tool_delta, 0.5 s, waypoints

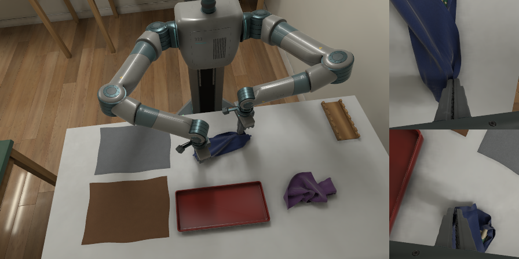R -30 1029 449, 0 100 0, -36 0 93, 7. L 164 1040 601, 0 100 -1, -31 0 95, 2. Base. Camera 1934, -5 86 51, 100 6 0

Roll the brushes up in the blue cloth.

R500500496500500502497 L502482462499500500498 B500500500
